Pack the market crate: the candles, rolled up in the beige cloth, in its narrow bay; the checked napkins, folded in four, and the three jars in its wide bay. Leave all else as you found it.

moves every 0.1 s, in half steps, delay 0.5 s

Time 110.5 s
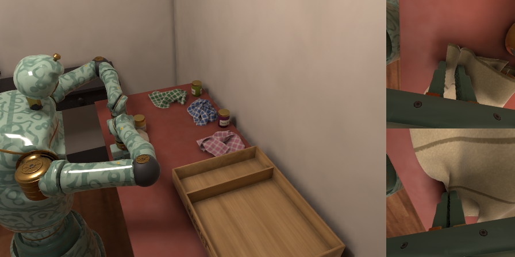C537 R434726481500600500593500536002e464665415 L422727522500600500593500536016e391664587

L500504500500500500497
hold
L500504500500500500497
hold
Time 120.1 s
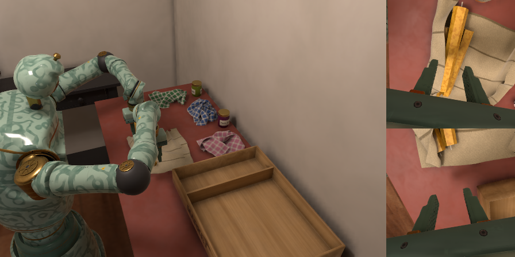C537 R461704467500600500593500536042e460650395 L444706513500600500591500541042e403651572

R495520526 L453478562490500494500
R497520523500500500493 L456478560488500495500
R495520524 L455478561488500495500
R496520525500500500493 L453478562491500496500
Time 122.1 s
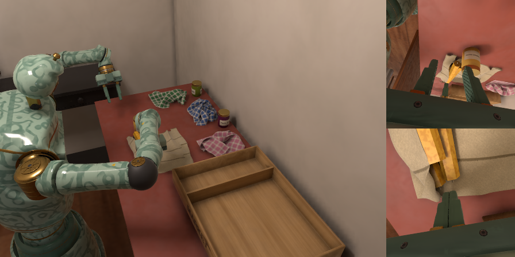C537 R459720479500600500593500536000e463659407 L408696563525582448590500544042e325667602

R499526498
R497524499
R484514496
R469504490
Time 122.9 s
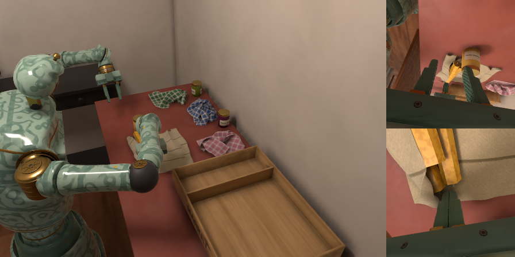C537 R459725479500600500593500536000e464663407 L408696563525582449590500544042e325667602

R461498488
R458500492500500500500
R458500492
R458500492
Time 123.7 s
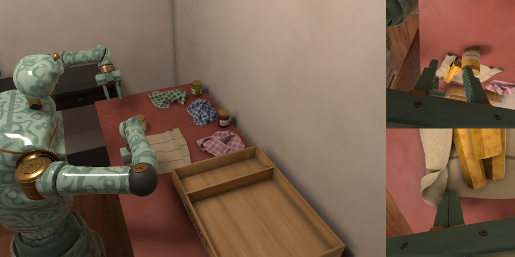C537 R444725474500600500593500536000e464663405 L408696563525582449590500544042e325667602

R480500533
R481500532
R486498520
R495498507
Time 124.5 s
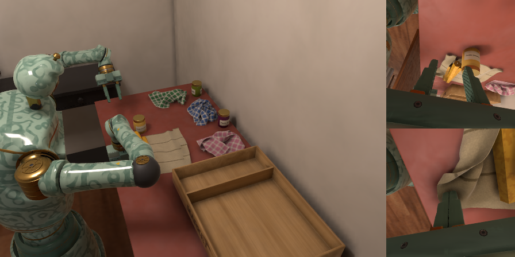C537 R431726479500600499593500536000e464664415 L408696563525582449590500544042e325667602

R501458481
R503460477
R519462468
R535466456
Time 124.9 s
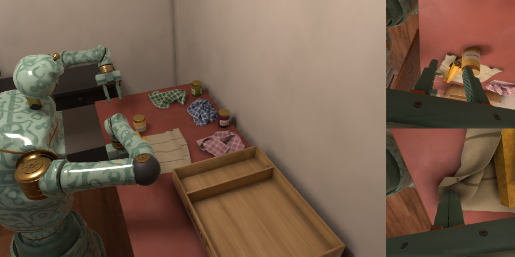C537 R430725480500600500593500536000e464664416 L408696563525582449590500544042e325667602

R544466449
R546466448
R545468450
R545468450
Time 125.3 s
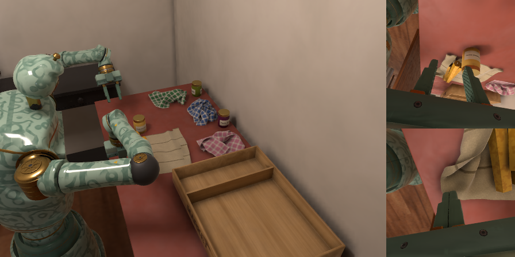C537 R431717475500600500593500536000e463659409 L408696563525582449590500544042e325667602

R544466449
R542468452
R526480469
hold
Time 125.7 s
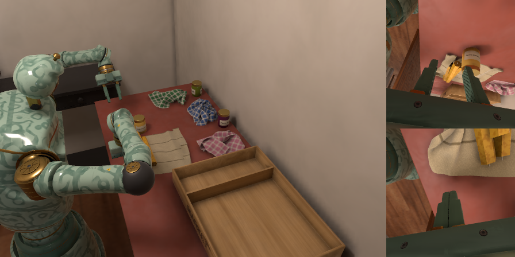C537 R440710465500600500593500536000e460655394 L408696563525582449590500544042e325667602

hold
hold
L519500473510500506497
L538502446522502510500
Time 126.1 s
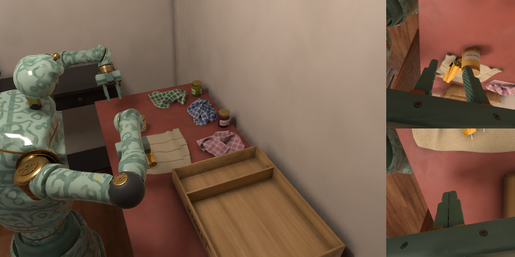C537 R449704455500600501593500536000e456652382 L408696563525582449590500544042e325667602

L548504432528504512500
L547502433528502512500
L545502434526502513500e621468494
L545502434526502513500e626464482
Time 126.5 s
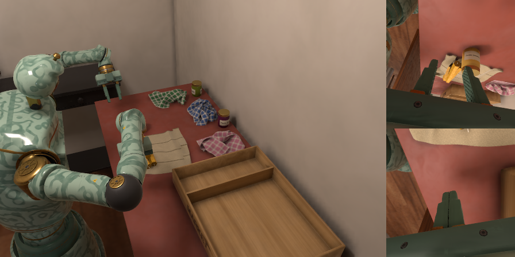C537 R449703455500600500593500536000e456652383 L408696563525582449590500544041e327667602

L546502436528502512500e623458469
L543502435528502512500e621458457
L540508437521500508500
L537518441513500506500
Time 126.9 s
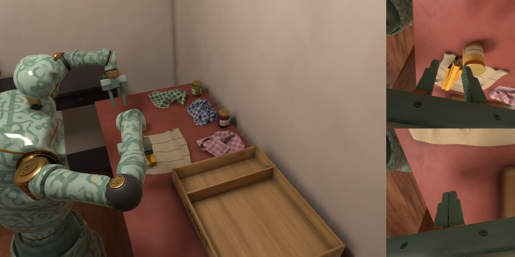C537 R449704455500600500593500536000e456652383 L417697551517591463591500542039e346665604

L537524444510500506500
L537524444509498504500
L536522442511498503500
L534522443509498504500
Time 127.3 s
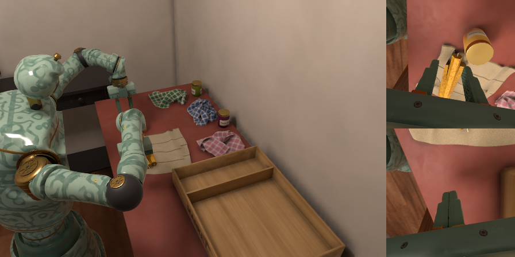C537 R449703455500600500593500536000e456652383 L427698536507598484591500541039e377655595

L535524445509500504500
L532522449509500504500
L520514467
L506504487
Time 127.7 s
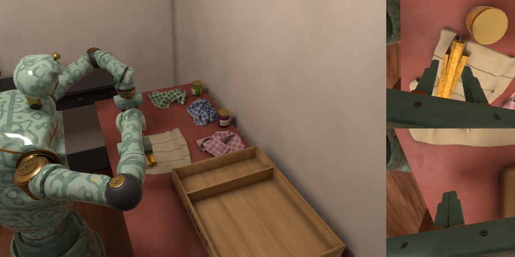C537 R449704455500600500593500536000e456652383 L435703524503600493591500542039e392653584

hold
hold
L500498500500500500500
hold
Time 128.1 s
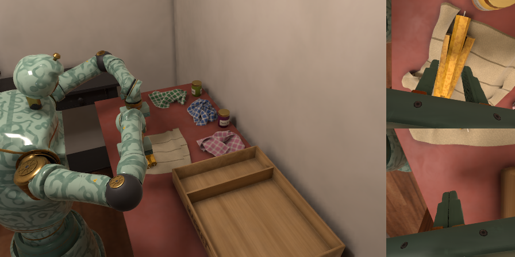C537 R449704455500600500593500536000e456652383 L442707514500600500591500542039e402652574

L501518497
L502550496
L502560496
L501542497
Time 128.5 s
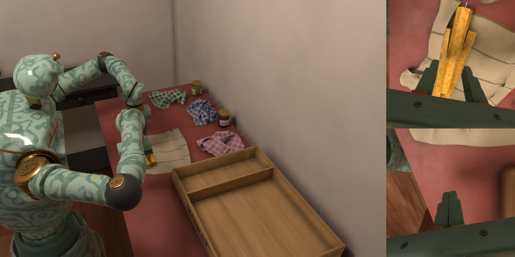C537 R449704455500600500593500536000e456652383 L443708512500600500591500542039e403652573

L499524498
L499518498
L500512500
hold
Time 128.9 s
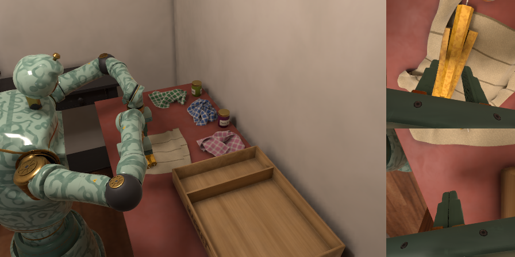C537 R449703455500600500593500536000e456652383 L443712512500600500591500542039e404655572

L498500501
hold
hold
L499500498500502500496
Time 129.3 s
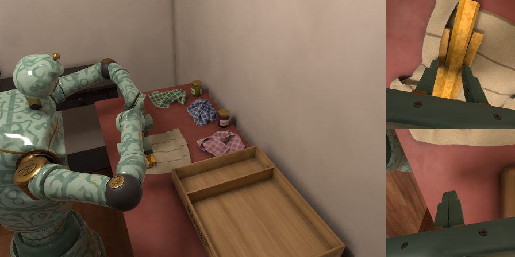C537 R449703455500600500593500536000e456652383 L443720511500600500591500542039e405660572

hold
L499498498500500500496
L498498501
L498498501500500500496
hold
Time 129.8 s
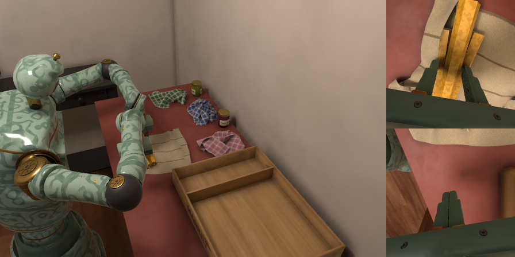C537 R449704455500600500593500536000e456652383 L443720512500600500591500542039e405661572

L500500500500500500496
hold
L499498498500500500496
hold
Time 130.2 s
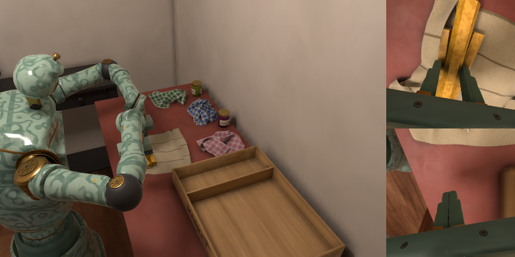C537 R449704455500600500593500536000e456652383 L443720512500600500591500541028e405661572

L497498499500500500496
L498500501
L500500500500500500496
L500500500
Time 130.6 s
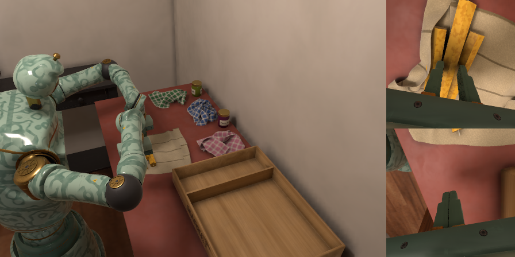C537 R449704455500600500593500536000e456652383 L443720512500600500591500541020e405661572

L499500498500500500497
L498498501
L498498501500500500497
hold
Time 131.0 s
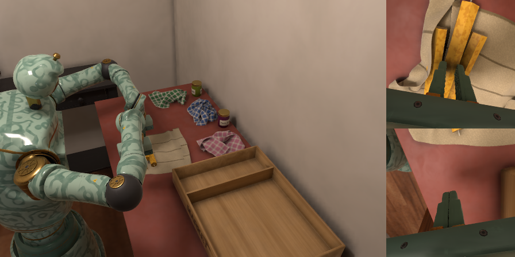C537 R449704455500600500593500536000e456652383 L443720512500600500591500541012e405661572

hold
hold
hold
hold
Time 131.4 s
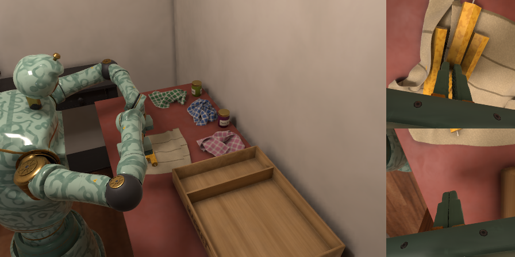C537 R449704455500600500593500536000e456652383 L443720512500600500591500541000e405661572

L497468502500500500540
L497436506500500500540
L496420509501500497540
L496426509500500500511
L497452506
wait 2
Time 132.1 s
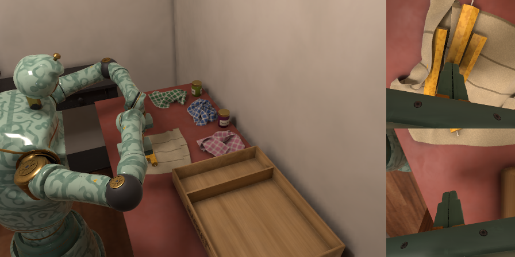C537 R449704455500600500593500536000e456652383 L443714512500600500591500541031e404656573

L499500498
R502500503 L503500501502500499496
R523504524 L518504515
R543510546 L535512528500502500500
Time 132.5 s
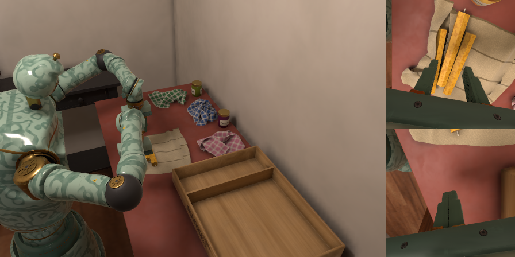C537 R449704455500600500593500536000e456652383 L443704514500600500591500541042e402649573

R556516560 L545516537498504501496
R557516562 L547516537
R556514560 L546514536501502497496e507530500
R556514560 L546514536501502497500
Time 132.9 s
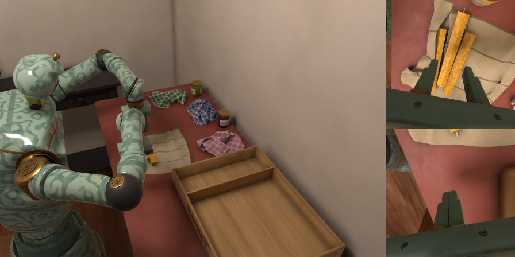C537 R450704455500600500593500536000e456652383 L443704514500600500591500541038e402649573

R556514560 L547516537502504499496
R556514560 L546514536
R558514559 L545516534500502500496
R559514561 L546514536501502497500
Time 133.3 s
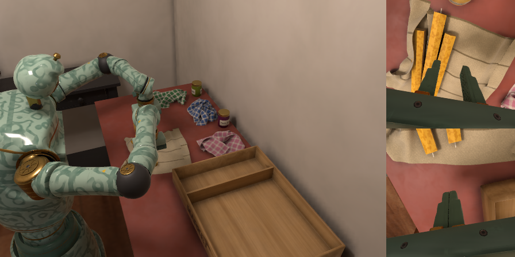C537 R461707467499600500593501536000e460652393 L453707521499600500592501540030e403654573

R557514562 L545516537501504497496
R552514558 L543514533
R533508536 L527508522500502500496
hold
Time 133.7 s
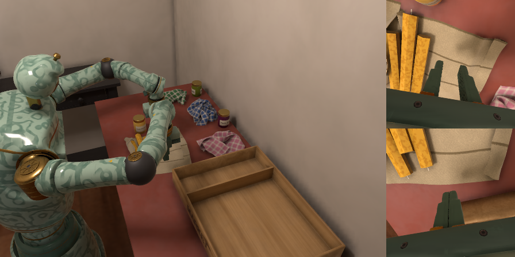C537 R475710481499600500593501536000e463654410 L464711529499600500593501538022e406660571

R500498500501500497500 L499498498501500497496
hold
L500500500500500500497
hold
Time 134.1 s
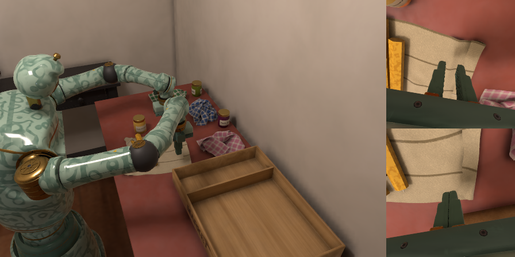C537 R485713492499600500593501536000e462656423 L472714536499600500593501536014e408664569

L499498498500500500497
hold
hold
hold
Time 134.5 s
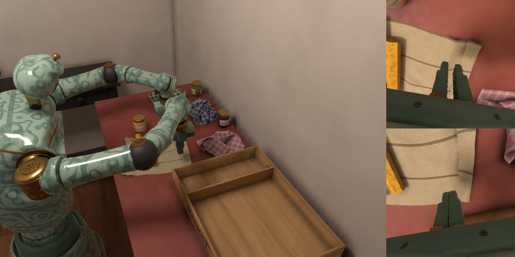C537 R485713492500600500593500536000e462656423 L472714536500600500593500536004e408664569

L499496498
hold
hold
hold
R496518500 L498518501
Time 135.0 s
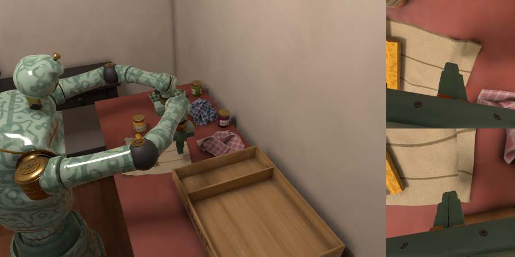C537 R485713492500600500593500536000e462656423 L472714536500600500593500536000e408664569

R492538502 L498536501
R491548501 L499548498
R491544501 L499544498
R493534500 L499534498
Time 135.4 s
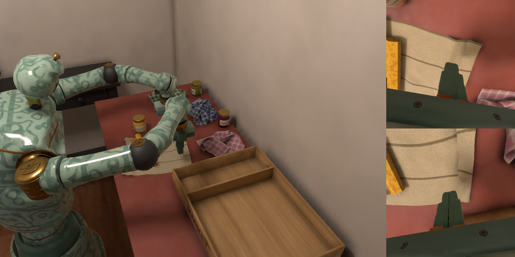C537 R485713492500600500593500536000e462656423 L472714536500600500593500536000e408663569

R497522502 L501522502
R500516500 L503516501
R503514501 L505514501
R511508503 L512508505
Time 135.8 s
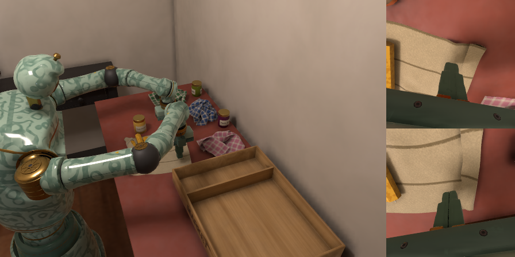C537 R484721492500600500593500536000e463659423 L472721536500600500593500536000e408667569

R521502508 L518502508
R528500509 L524498509
R528498509 L527498510
R528498509 L527498510
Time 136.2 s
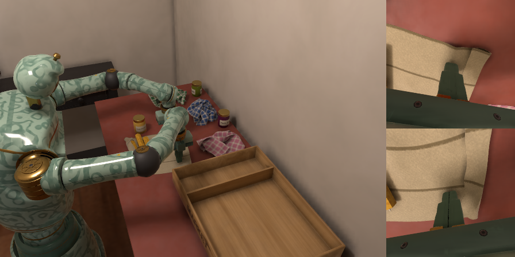C537 R484726493500600500593500536000e463663423 L473726536500600500593500536000e408671568

R528500509 L524500509
R527500510 L524498509
R528498509 L524498509
R528498509 L527498510
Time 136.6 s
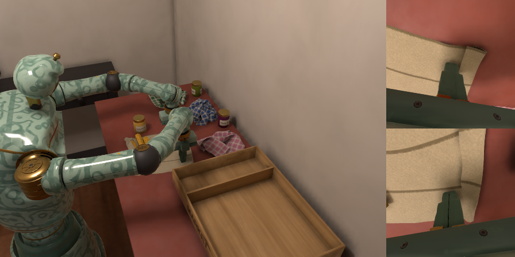C537 R489726494500600500593500536000e462664427 L478727538499600500593501536000e411672565

R528498509 L527500510
R527498510499500498500 L527498510
R528498509 L525498511
R528498509 L525498511
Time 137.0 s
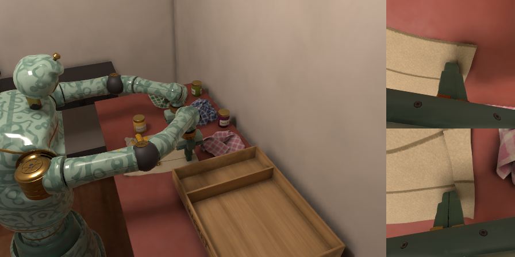C537 R494726496500600500593500536000e462664431 L482727540499600499593501536000e413672561

R527498510500500500500 L524498509
R516500507
R505500501
hold
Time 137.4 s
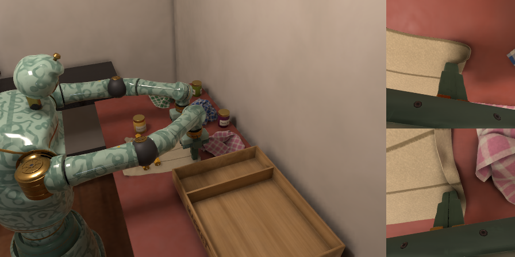C537 R501726498500600500593500536000e459665439 L488727542499600499593501536000e417672551

L500500500502500499500
hold
hold
hold
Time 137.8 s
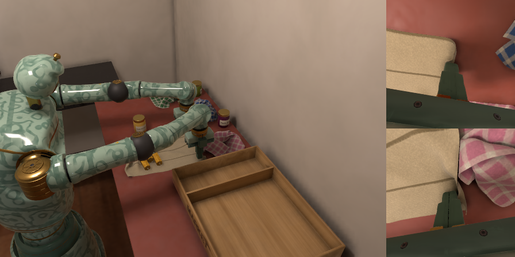C537 R505726500500600500593500536000e456667446 L491727543500600499593501536000e419671542

R505498501502500496500 L509496504502500492500
R510496506502500492500 L518494508505500485500
R513496506504500491500 L522494510508500482500
R513494506504500491500 L521492508506500483500
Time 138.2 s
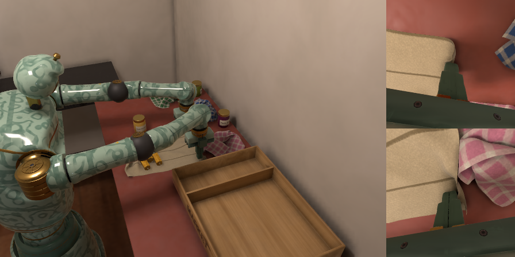C537 R505726500500600500593500536000e457667446 L492727543500600500593500536000e419671543

R507478500 L512476505505500488500
R499458498 L500460500
R495448496 L492450498
R497450495 L491452501
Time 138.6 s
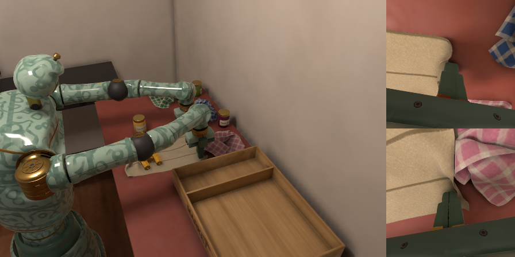C537 R507726501504600502593496536000e457667445 L495727545508600503593491536000e418671547

R498468497 L496468500
hold
hold
hold
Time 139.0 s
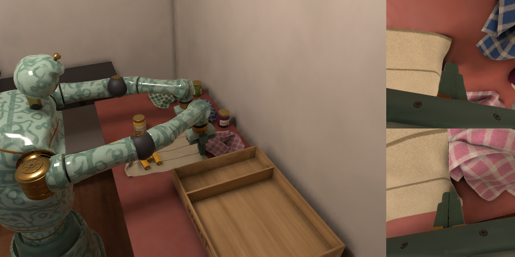C537 R508719500507600503593493536000e457663443 L496720545513599505592486535000e417669551

R480488486498500501500 L469488490498500504538
R462478471499500503500 L441478481497500506500e473484565
R454472464499500503500 L426474481496500509500
R451472464499500505500 L423476480497500511500
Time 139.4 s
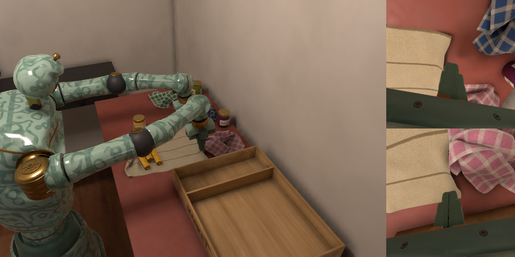C537 R508716500506600503593493536000e457660443 L495716545513599505592486535000e417667552

R452472466e512484445 L425476479495500512500
R452472466499500505500 L425476479495500512500
R451474464499500505500 L425474479495500512500
R450474462497500506500 L424476477496500509500
